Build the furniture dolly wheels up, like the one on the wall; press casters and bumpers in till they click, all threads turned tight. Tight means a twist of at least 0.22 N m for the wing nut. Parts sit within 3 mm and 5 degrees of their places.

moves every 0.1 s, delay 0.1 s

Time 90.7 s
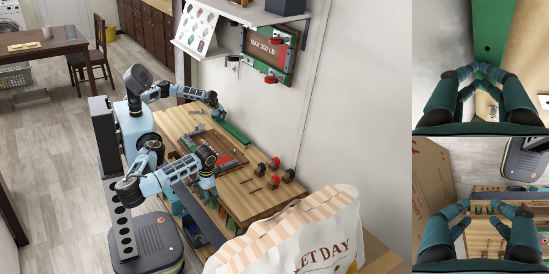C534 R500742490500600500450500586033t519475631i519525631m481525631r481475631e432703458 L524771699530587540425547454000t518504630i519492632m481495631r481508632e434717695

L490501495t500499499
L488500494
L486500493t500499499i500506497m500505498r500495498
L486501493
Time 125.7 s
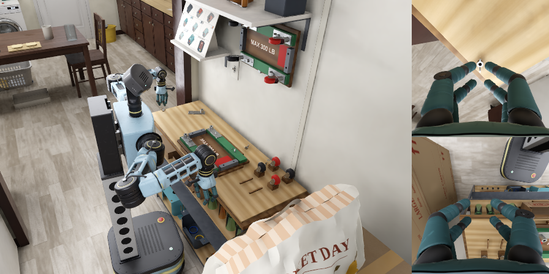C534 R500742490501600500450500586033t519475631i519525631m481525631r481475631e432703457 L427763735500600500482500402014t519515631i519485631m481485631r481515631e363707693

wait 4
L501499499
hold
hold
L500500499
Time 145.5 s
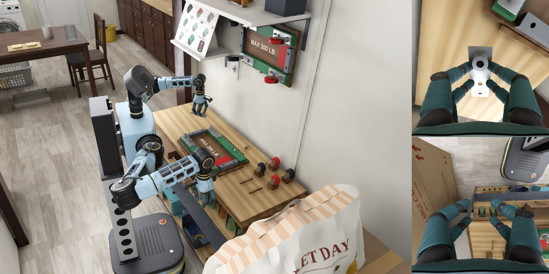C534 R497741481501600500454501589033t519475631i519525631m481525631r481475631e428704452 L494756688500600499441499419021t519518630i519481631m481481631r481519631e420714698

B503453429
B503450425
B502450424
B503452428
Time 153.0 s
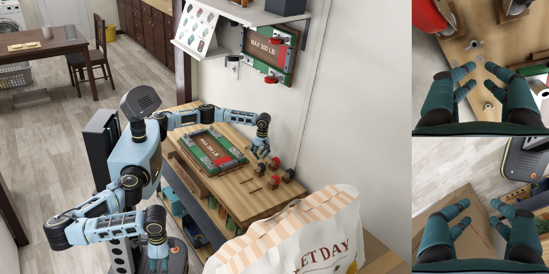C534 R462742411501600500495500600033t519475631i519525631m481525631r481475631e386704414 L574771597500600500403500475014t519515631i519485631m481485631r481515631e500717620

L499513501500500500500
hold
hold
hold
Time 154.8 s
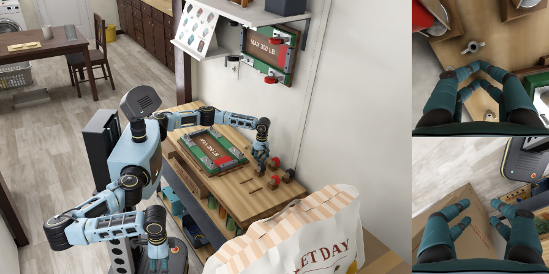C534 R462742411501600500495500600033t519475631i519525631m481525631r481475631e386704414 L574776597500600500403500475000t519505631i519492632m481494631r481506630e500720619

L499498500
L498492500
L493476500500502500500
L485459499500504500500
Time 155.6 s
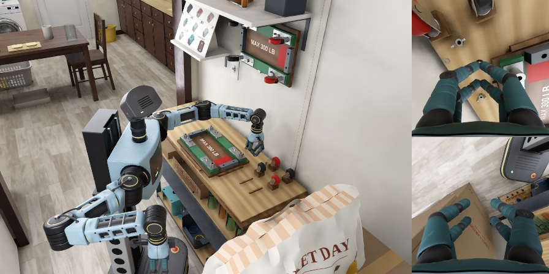C534 R462742411501600500495500600033t519475631i519525631m481525631r481475631e386704414 L563760596501600500401501486000t519505631i519492632m481494631r481506630e496716627

L415487490500527501500
L414495490500528502500
L413501489500528502500
L413506489500528503500
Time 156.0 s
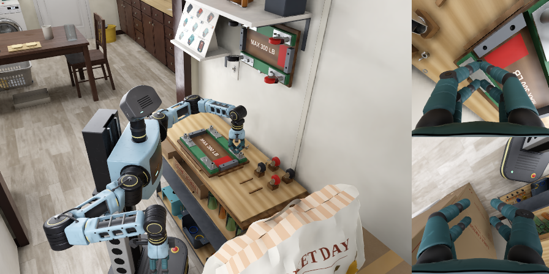C534 R462742412501600500495500600033t519475631i519525631m481525631r481475631e387704414 L537756592502600501401501516000t519505631i519492632m481494631r481506630e482714641

L417509489500527502500
L423511490500524502500
L441509492499518502500
L460507495499512502500
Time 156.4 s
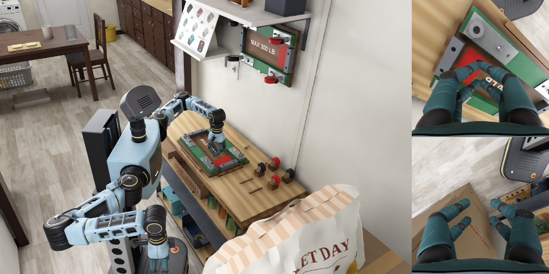C534 R462742412501600500495500600033t519475631i519525631m481525631r481475631e387704414 L512758589501600501410501543000t519505631i519492632m481494631r481506630e468714649

L479504498499507502500
hold
hold
hold
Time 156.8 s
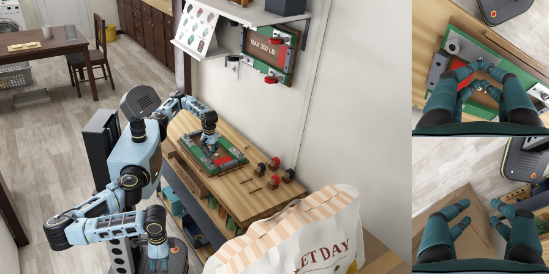C534 R462742412501600500495500600033t519475631i519525631m481525631r481475631e387704414 L504760588500600500414500550000t519505631i519492632m481494631r481506630e462713652

L499500500
hold
L499501500
L498504501
L497505501
L498506501
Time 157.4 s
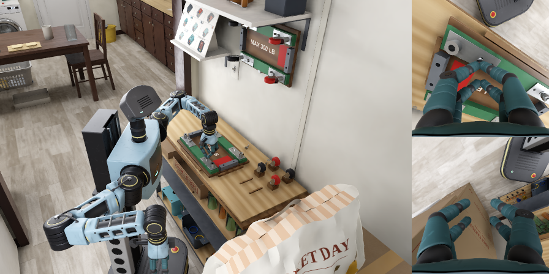C534 R462742411501600500495500600033t519475631i519525631m481525631r481475631e387704414 L504760588500600500414500550000t519505631i519492632m481494631r481506630e462713652

L498504500
L499504500
L499503500
L500504501
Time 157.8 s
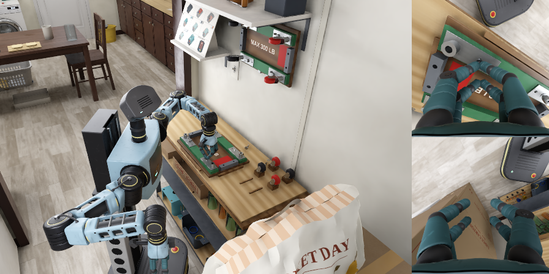C534 R462742412501600500495500600033t519475631i519525631m481525631r481475631e387704414 L504762588500600500414500550000t519505631i519492632m481494631r481506630e462713652

hold
L499503500
L499501500
hold
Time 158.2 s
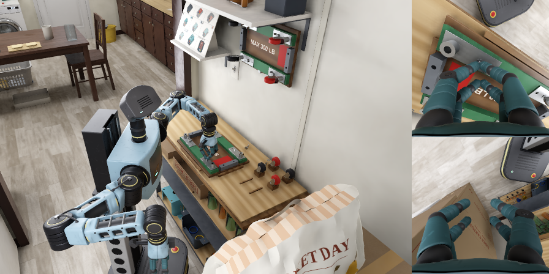C534 R462742411501600500495500600033t519475631i519525631m481525631r481475631e387704414 L504763588500600500414500550000t519505631i519492632m481494631r481506630e462713652

hold
Lt500494497i500510496
Lt500498498i500506497m500503498r500498498
Lt500505499i500498498m500496499r500504500
Lt500509500i500493499m500491500r500508501
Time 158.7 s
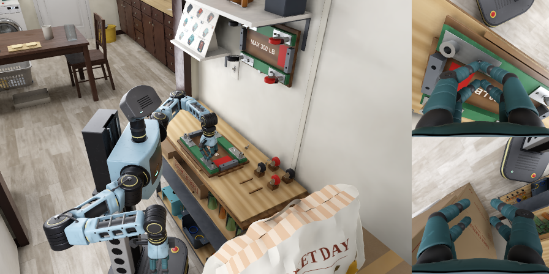C534 R462742412501600500495500600033t519475631i519525631m481525631r481475631e387704414 L504763588500600500414500550000t519506631i519492632m481494631r481507630e462713652

Li500492500r500508501
Lm500494501
Lt500502500i500497500
hold
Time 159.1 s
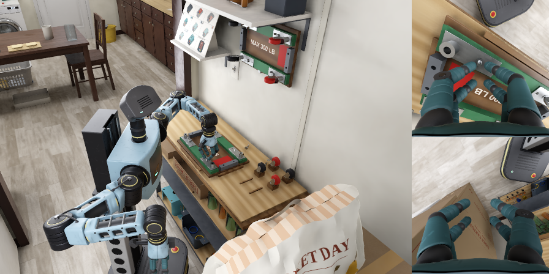C534 R462742412501600500495500600033t519475631i519525631m481525631r481475631e387704414 L504763588500600500414500550014t519514631i519485631m481486631r481515631e462713652

L500499500t500495500i500505500m500504500r500495500
L500494501i500504500
L501489501501497500500t500495500i500504500m500505500r500495500
L508486501501488502500t500495500i500505500m500505500r500495500
L516487502501476504500t500495500m500505500r500495500
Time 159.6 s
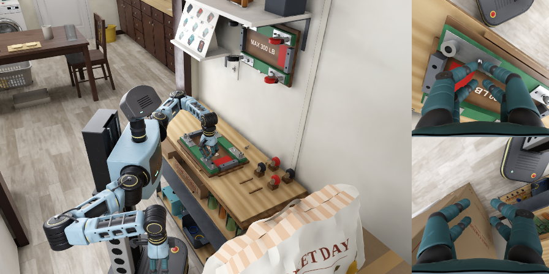C534 R462742412501600500495500600033t519475631i519525631m481525631r481475631e387704414 L504762588500600500413500550005t519510631i519488631m481489631r481511631e462713652

L528490503500461507500t500495500i500504500m500505500r500495500
L536492504500449509500t500497500i500505500m500504500r500496500e527502489
L540494504499442509500t500498499i500502499m500502499r500497499e526500489
L542495504498440509500t500494498i500508497m500508497r500492497
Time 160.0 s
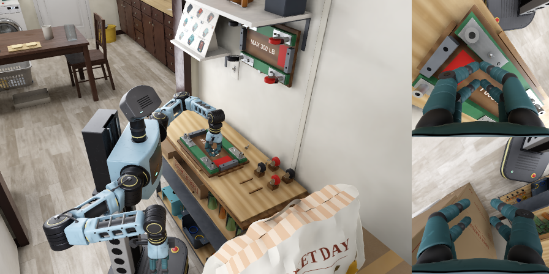C534 R462742411501600500495500600033t519475631i519525631m481525631r481475631e387704414 L511758589493600499402493517000t519505632i519491631m481493631r481507632e469714649

L542496505496439509500t500495498i500506497m500506497r500493497
L542496506494439508500
L541497506493438506500i500506498
L541497506492438504500
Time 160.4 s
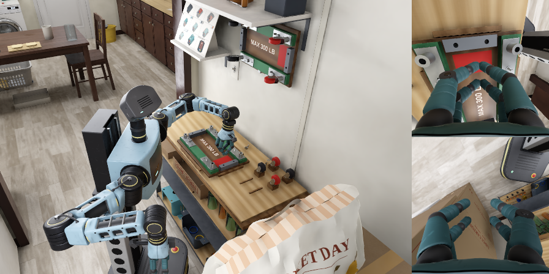C534 R462742411501600500495500600033t519475631i519525631m481525631r481475631e387704414 L525756590485598488414482452000t519504631i519492631m481494631r481506631e475714646

L540497506491438503500t500497499i500505498r500495498
L540498506490438501500m500505498
L540498506489439499500
L540498506489438497500t500497498
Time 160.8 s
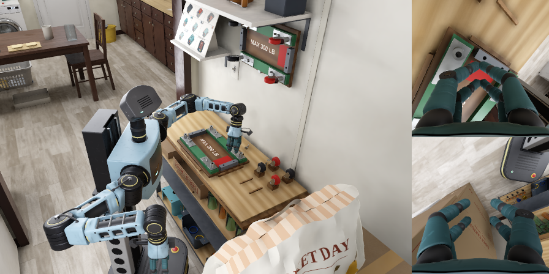C534 R462742412501600500495500600033t519475631i519525631m481525631r481475631e387704414 L538756591494596472464472411000t519505631i519492631m481494631r481506631e476715645

L540498505490438496500
L540498505490438494500
L540499503491439492500e497498502
L539499503493439491500t500498499e502498499
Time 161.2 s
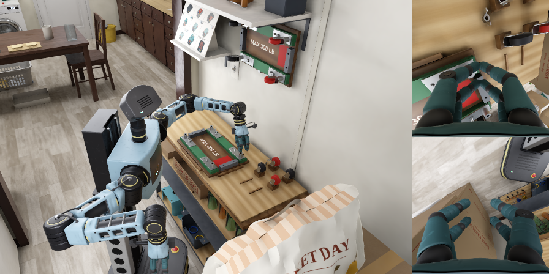C534 R462742412501600500495500600033t519475631i519525631m481525631r481475631e387704414 L552755593519592466527462412000t519505631i519492631m481494631r481506631e474715646

L539499502494439490500i500504498m500504498e509498495
L539499501496438489500
L540500501498438487500
L541500500500438487500r500496498
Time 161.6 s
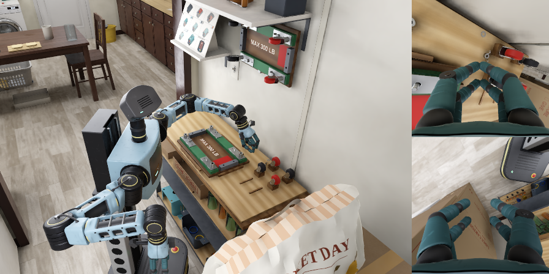C534 R462742412501600500495500600033t519475631i519525631m481525631r481475631e387704414 L566755594545587483572452450000t519505631i519492631m481493631r481506631e477715645

L542500500502439487500
L542500500503439487500
L540502500505442488500
L535504499506448490500r500496498
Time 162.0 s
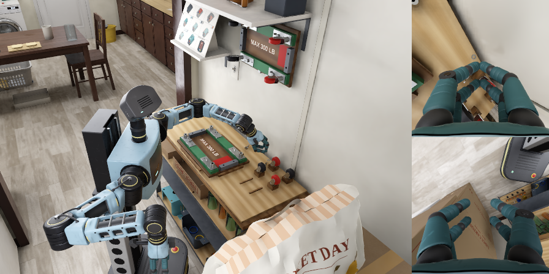C534 R462742412501600500495500600033t519475631i519525631m481525631r481475631e387704414 L580756595555581519582443504000t519505631i519492631m481493631r481506631e490717633

L524508499506463493500m500504498
L512511499504479496500
L504512501
L500511501
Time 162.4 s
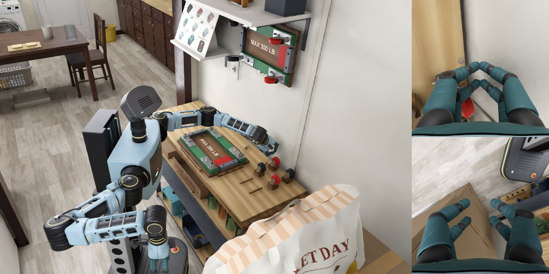C534 R462742411501600500495500600033t519475631i519525631m481525631r481475631e386704414 L589758595546575548567436537000t519505631i519492631m481493631r481506631e502719615

hold
Li500503498
hold
Lr500497498
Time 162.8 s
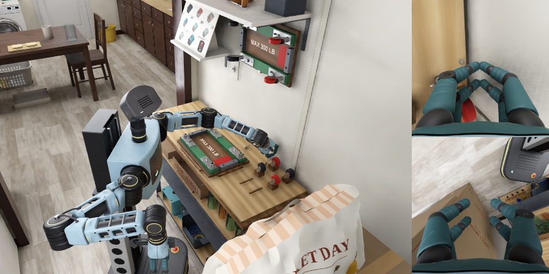C534 R462742411501600500495500600033t519475631i519525631m481525631r481475631e386704414 L589761595545574549566435538000t519505631i519492631m481493631r481506631e503720614

Lt500498499m500503498
hold
L499494501
L499486501
L497487505
L494498512500499499500
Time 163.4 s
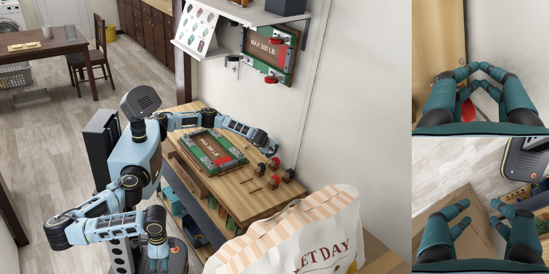C534 R462742411501600500495500600033t519475631i519525631m481525631r481475631e386704414 L589759595546574549566435538000t519505631i519492630m481493630r481506631e503720614

L491520519
L489543525
L490550521
L493541514
